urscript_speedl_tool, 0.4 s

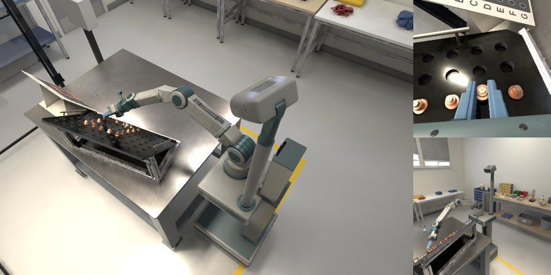R -611 1143 999, -87 50 -3, 36 66 65, 15. Base. Camera 1284, -1 81 59, 100 1 0

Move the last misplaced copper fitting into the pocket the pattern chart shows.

speedl(in_tool([-0.010, 0.001, 0.008, 0.00, 0.01, -0.02]), a=5)
rq_move(255)
set_base([0.000, 0.000, 0.000])
